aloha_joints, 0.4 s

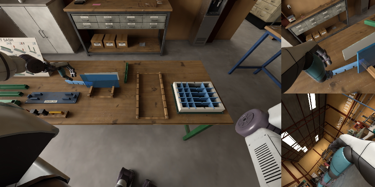R joints 79 13 9 134 -59 -78 72, 513 -531 1575, 75 -64 15, -66 -69 30, 119, tips 21 -14 152, 30 130 154, 6 130 155. L joints 84 103 -96 99 82 -18 28, 487 741 845, 6 -15 -99, -93 -37 0, 21, tips 21 -37 153, 33 -78 154, 9 -78 154. Torso joints 476. Base. Head 24 55. Camera 184 29 1427, 53 23 -82, 41 -91 0
[1.469, 1.791, -1.668, 1.723, 1.426, -0.310, 0.493, 0.17, 0.021, -0.037, 0.153, 0.033, -0.078, 0.154, 0.009, -0.078, 0.154, 1.374, 0.235, 0.156, 2.339, -1.032, -1.356, 1.252, 1.00, 0.021, -0.014, 0.152, 0.030, 0.130, 0.154, 0.006, 0.130, 0.155, 0.476, 0.000, 0.000, 0.000, 0.418, 0.958]

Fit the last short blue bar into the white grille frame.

[1.482, 1.778, -1.669, 1.777, 1.140, -0.364, 0.720, 0.19, 0.021, -0.036, 0.153, 0.033, -0.079, 0.155, 0.009, -0.079, 0.155, 1.374, 0.235, 0.156, 2.339, -1.032, -1.356, 1.252, 1.00, 0.021, -0.014, 0.152, 0.030, 0.130, 0.154, 0.006, 0.130, 0.155, 0.476, 0.000, 0.000, 0.000, 0.417, 0.959]
